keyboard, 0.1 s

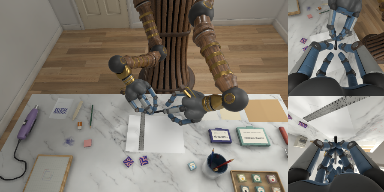R -4 730 460, 53 73 -44, 84 -37 39, 5, tips 0 -13 176, 12 1 177, 1 12 177, -13 -3 176. L 81 664 419, -68 66 31, -18 -56 81, 30, tips 0 24 179, 25 0 179, 0 -25 179, -25 0 179. Camera 852, -5 80 60, 100 6 0

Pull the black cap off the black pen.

R> x5 L> a5 f5 w2 x9
